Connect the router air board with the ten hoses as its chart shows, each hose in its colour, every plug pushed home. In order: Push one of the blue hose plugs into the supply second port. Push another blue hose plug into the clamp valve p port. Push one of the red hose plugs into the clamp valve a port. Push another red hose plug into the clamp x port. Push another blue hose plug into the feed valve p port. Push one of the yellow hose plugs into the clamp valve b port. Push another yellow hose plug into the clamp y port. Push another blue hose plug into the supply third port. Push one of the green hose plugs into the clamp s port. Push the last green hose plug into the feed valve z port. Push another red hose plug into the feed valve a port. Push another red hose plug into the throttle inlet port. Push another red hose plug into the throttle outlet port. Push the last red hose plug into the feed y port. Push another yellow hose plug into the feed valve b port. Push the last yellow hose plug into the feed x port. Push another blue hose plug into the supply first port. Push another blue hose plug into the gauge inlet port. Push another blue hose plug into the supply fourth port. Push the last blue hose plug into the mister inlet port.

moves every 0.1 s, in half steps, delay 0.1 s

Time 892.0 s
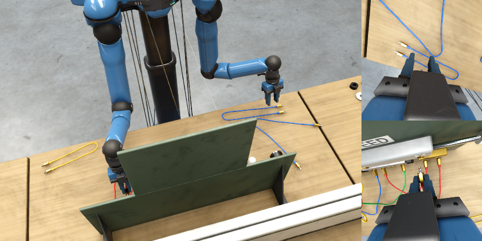C555 R427824388509594466403500474016e417801481 L599837509511597476409500458038e522809545

hold
hold
hold
hold
hold
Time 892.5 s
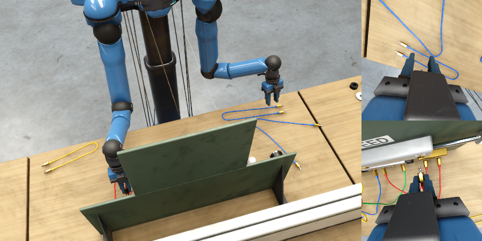C555 R427824388509594466403500474016e417801481 L599837509511597476409500458038e522809545

hold
R498498493
R494498484
R495498480
R499500481
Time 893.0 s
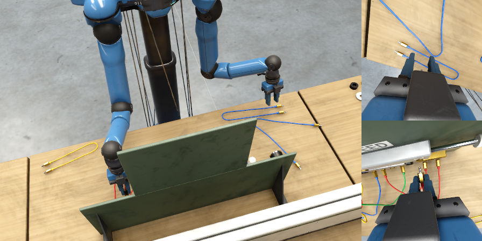C555 R426823386509594466403500474016e417800479 L599837509511597476409500458038e522809544

R500500484
R502498484
R504498483
R506498483498500500500
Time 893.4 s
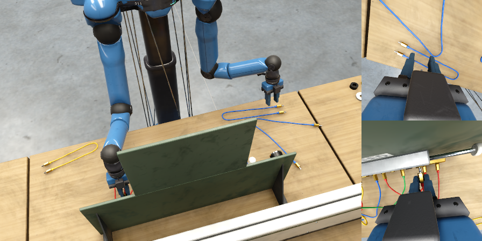C555 R427824382509594467403500474016e417798475 L599837509511597476409500458038e522809544

R504498485
hold
hold
hold
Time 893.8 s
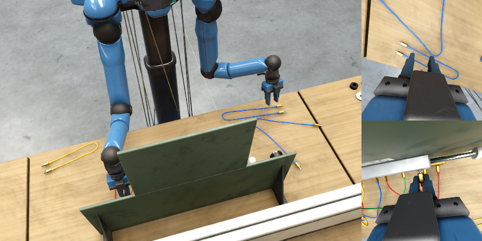C555 R427824381509594467403500474016e417797474 L599836509511596476409500458038e522809545

hold
hold
hold
R503496486496500501500
R505496481
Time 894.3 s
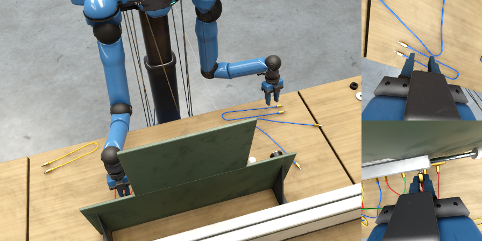C555 R427824381509594466403500474016e417797474 L599836510511596476409500458038e522809545

R506494477494500499500
R507494473
R508494469
R507496473
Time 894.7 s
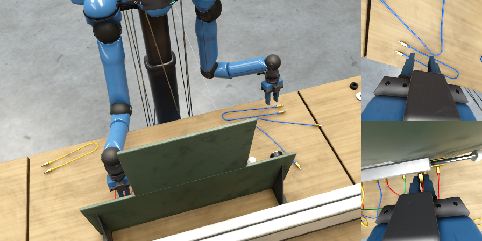C555 R427823379509594467403500474016e417796473 L599836510511596476409500458038e522809545

hold
hold
R503498486494500499500
R501500494496500499500
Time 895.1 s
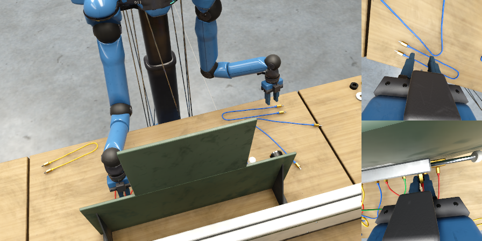C555 R427824379509594467403500474016e418796472 L599836510511596476409500458038e522809545

hold
hold
hold
R500500500500500500500
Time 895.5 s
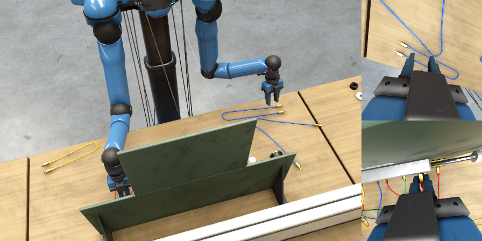C555 R428824379509594466403500474016e417797473 L599836510511596476409500458038e522809544

R499500506
hold
R500500506
hold
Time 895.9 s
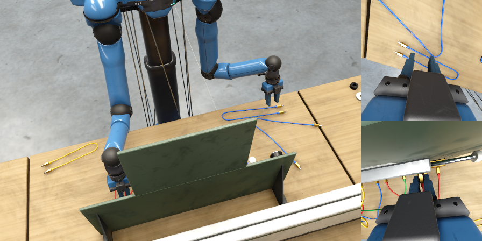C555 R428824379509594466403500474016e417797474 L599837509511597476409500458038e522809544

hold
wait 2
R500500502
R500500498502500500512
hold
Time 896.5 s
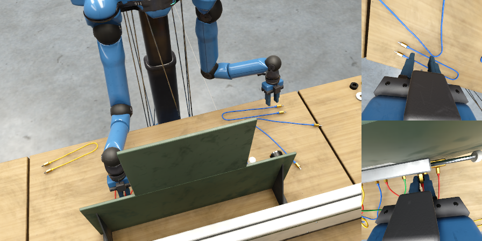C555 R428824379509594466403500474016e417797474 L599837509511597476409500458038e522809544

R500500498500500500500
hold
R500500498
hold
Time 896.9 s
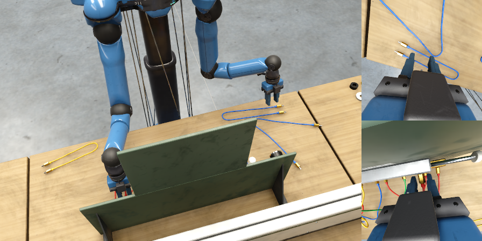C555 R428824379509594466403500474028e417797473 L599837509511597476409500458038e522809545

R500498502
R499490506
R497482514
R493470527
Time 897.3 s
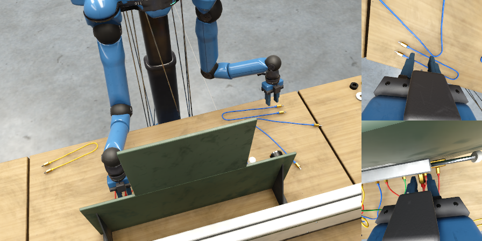C555 R428823379509594466403500474028e417797473 L599837509511597476409500458038e522809544

R487462544
R477468566500502500500
R465478582502508500511
R440492580506524500500
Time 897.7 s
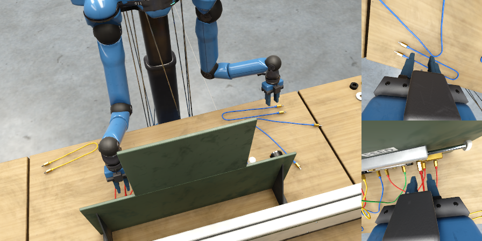C555 R425816388509594466403500475028e416800479 L599837509511597476409500458038e522809544

R417502567508540500500
R398510552508552500500
R386512543508562500500
R382514540508566502500
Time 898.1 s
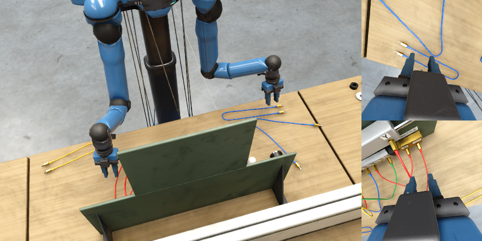C555 R408815404500595469400501502039e412804488 L599837509511597476409500458038e522809545

R380514541505566503500
R382516542501562502500
R384520541499556504500
R389534538499544504500
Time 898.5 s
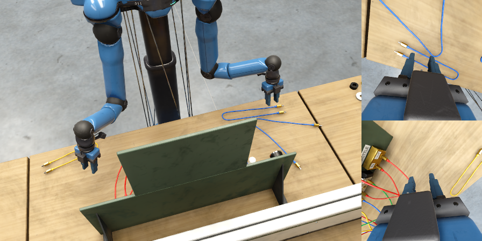C555 R382819412486596475412500548039e408805492 L599837509511597476409500458038e522809544

R394548537499532504500
R398554536499524504500
R398556536497522503500
R398560536497520503500
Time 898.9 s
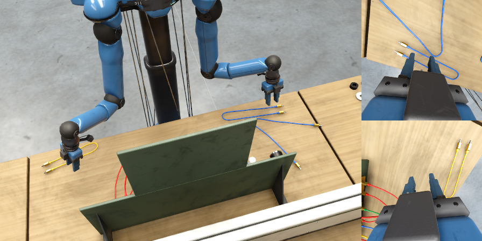C555 R359828420478595479428499569039e404806497 L599837509511597476409500458038e522809545

R398560536497518503500
R398558536497520503500
R400558534497520503500
R403556533497518505500
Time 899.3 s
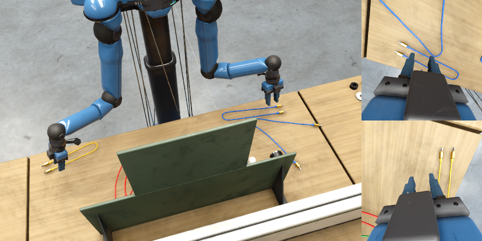C555 R337841428474595481439499579039e400806500 L599837509511597476409500458038e522809545

R410552530497516505500
R432538524499512504500
R459524516500508502500
R480510507
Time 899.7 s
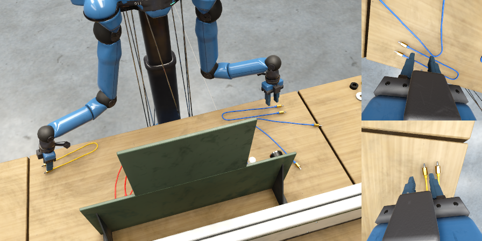C555 R319852434470594482448500586039e394804499 L599836509511597476409500458038e522809545

R493504502500502502500
R498500501
hold
hold
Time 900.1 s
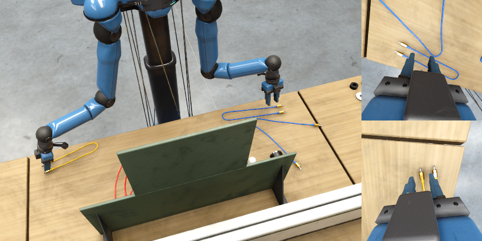C555 R316853435469593482450500587039e393804499 L599837509511597476409500458038e522809544

hold
R500510500500502500491
R502522500
R502534499500502498500
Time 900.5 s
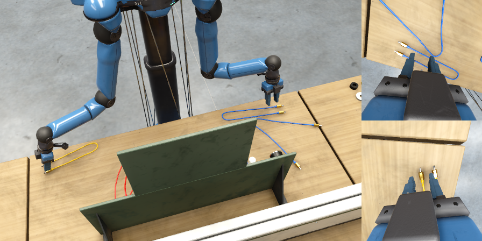C555 R316855435468593483451500587039e393804499 L599837509511597476409500458038e522809544

R502542499
R502540499500502500500
R502534500
R500522500
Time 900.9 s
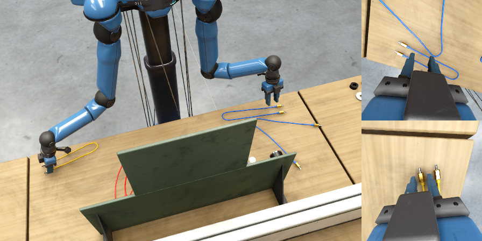C555 R316863435469594484452500588030e393804499 L599837509511597476409500458038e522809545

R500512500
hold
hold
R500502500500500500471
hold
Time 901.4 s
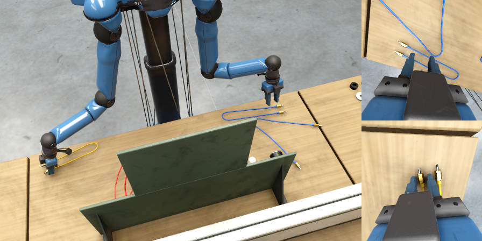C555 R316866435469593483452500588029e393804499 L599837509511597476409500458038e522809544

hold
hold
R500502500500500500500
hold
hold
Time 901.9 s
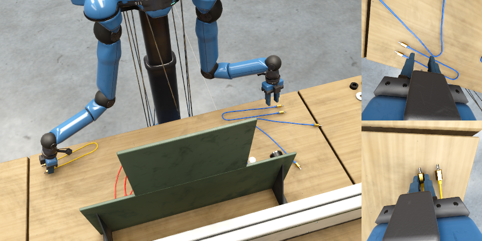C555 R317866435469593483452500588016e393804499 L599837509511597476409500458038e522809545

hold
R500490502
R500476498
R502452490500496500500
R507432479500490498500
